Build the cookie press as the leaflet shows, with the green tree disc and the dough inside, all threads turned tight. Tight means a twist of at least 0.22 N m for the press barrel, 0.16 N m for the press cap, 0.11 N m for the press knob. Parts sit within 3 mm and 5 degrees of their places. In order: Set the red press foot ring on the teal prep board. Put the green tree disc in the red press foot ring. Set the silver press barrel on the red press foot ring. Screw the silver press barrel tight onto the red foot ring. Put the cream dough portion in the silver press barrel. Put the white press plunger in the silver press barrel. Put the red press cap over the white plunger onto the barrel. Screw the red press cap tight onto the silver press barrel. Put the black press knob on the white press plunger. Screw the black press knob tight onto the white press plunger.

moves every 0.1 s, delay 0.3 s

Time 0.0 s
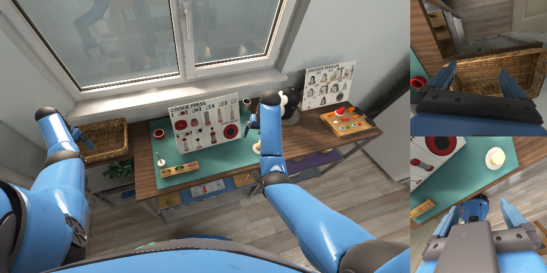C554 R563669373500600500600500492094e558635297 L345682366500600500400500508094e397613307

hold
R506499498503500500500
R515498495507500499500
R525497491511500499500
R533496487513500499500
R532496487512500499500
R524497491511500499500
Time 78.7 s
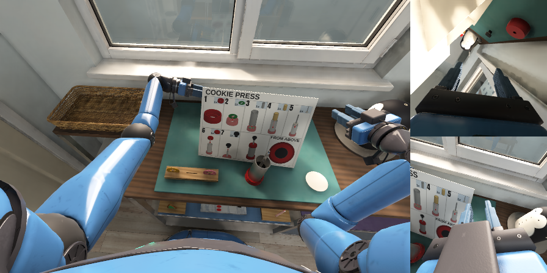C554 R607596345493537593593468520030e584645267 L509630407595530498491536593070e451609328

L527536512510493521500
L521538509509494519500
L513533506507495515500
L506525503504497511500
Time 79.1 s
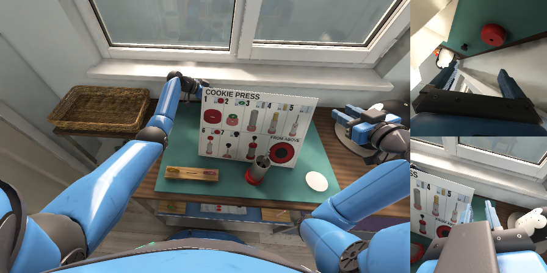C554 R607596345493537593593468520030e584645267 L522644414580558515472515595090e462611326

L501513501502498505500
hold
hold
hold
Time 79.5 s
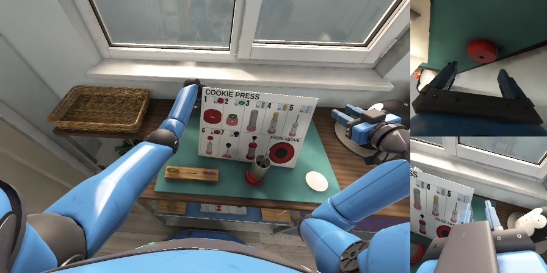C554 R607596345493537593593468520030e584645267 L527657416566571524465500594090e467611324

hold
hold
L501499500
hold
L501499500
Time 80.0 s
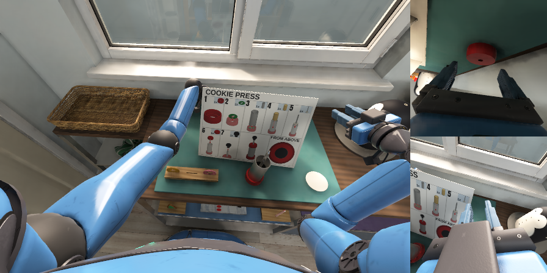C554 R607596345493537593593468520030e584645267 L527657416566570525464500593090e467612324

hold
hold
L498508500
L497516500500500501500
L497518500
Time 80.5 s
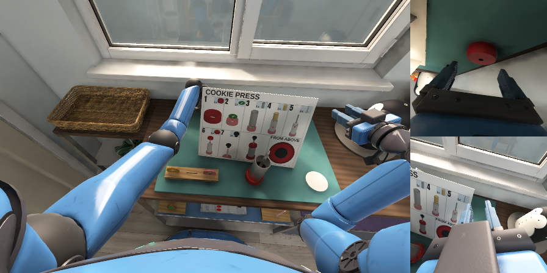C554 R607596345493537593593468520030e584645267 L527657416566570525464500593090e467612324

L499515500
L500509499
L500502499
hold
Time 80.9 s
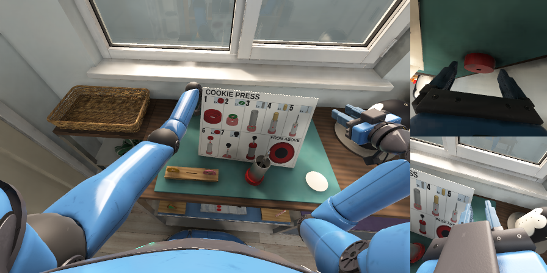C554 R607596345493537593593468520030e584645267 L526664416566571525464500593090e467610325

hold
L500500500500500500460
L500500500500500500460
L500499500500500500460
hold
L500499500500500500460
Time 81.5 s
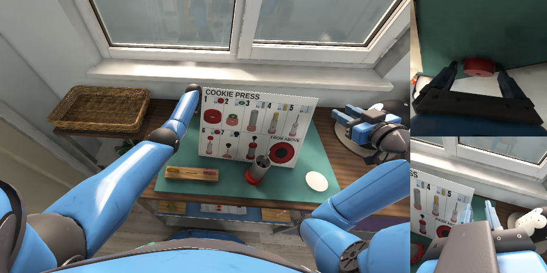C554 R607596345493537593593468520030e584645267 L526665416566571525464500593090e467610325

L500499500500500500460
L500498500500500500490
L500493500500500500490
L500488499500500500490
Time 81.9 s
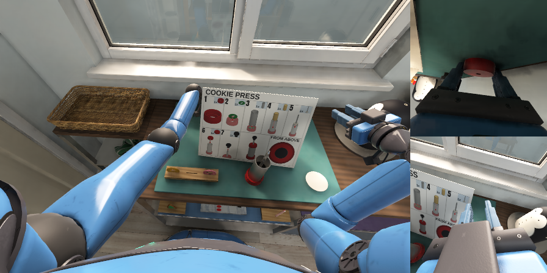C554 R607596345493537593593468520030e584645267 L526665416566571525464500593065e467610325

L500491499
hold
hold
hold
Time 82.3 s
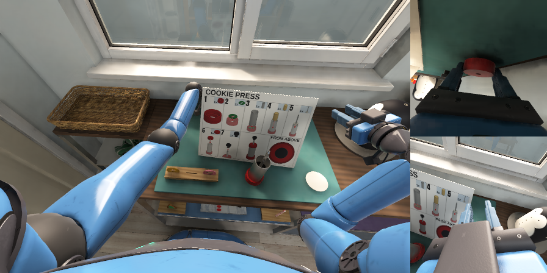C554 R607596345493537593593468520030e584645267 L526662416566571525464500593065e467611324

hold
hold
L498486500
L494471500
L483463497500501499500
